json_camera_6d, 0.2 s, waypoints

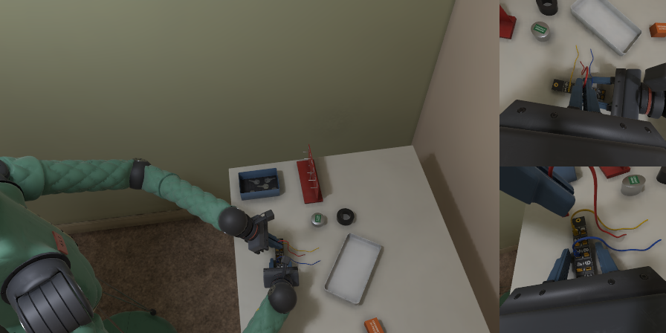R 104 325 1514, 4 -31 95, 100 -7 -6, 46. L 92 255 1459, 69 44 58, 1 79 -61, 4. Camera 1426, -9 -60 -79
{"right": {"position": [0.104, 0.325, 1.514], "rotation": [-0.087, -0.949, -0.304, 0.995, -0.070, -0.065], "gripper": 0.046}, "left": {"position": [0.092, 0.255, 1.459], "rotation": [0.726, -0.428, -0.538, 0.015, 0.792, -0.610], "gripper": 0.004}}

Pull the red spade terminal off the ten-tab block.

{"right": {"position": [0.102, 0.327, 1.469], "rotation": [-0.088, -0.949, -0.303, 0.995, -0.071, -0.065], "gripper": 0.046}, "left": {"position": [0.091, 0.235, 1.431], "rotation": [0.727, -0.428, -0.538, 0.015, 0.792, -0.610], "gripper": 0.000}}
